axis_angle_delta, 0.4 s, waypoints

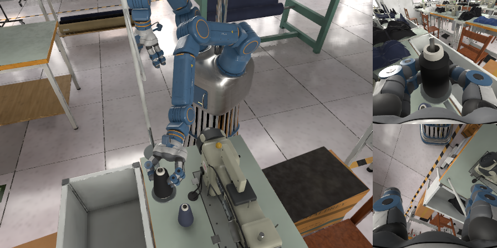R 447 -2 1236, 0 0 -100, 0 100 0, 115, tips 0 -72 116, 15 70 117, -15 70 117. L 734 386 1092, 84 44 -32, 47 -88 0, 40, tips 0 32 115, 15 -29 117, -15 -32 117. Camera 971 742 1722, -50 -51 -70, -70 72 -3

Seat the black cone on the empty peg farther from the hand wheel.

right position: 0.0 0.0 0.0
left position: 0.0 0.0 0.0; rotation: -0.30 0.50 0.81 0.2; gripper: 4.6; thumb: 0.0 0.3 0.0; index: 0.0 -0.3 0.0; middle: 0.0 -0.4 0.0
